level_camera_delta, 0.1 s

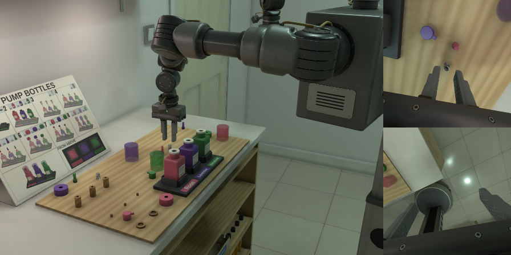R 309 296 1595, 0 100 0, 63 0 77, 110. L -77 538 1307, 0 100 0, -91 0 41, 26. Base. Camera 595, 0 36 93, 100 0 0

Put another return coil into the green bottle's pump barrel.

R500500500 L501509499500500500500
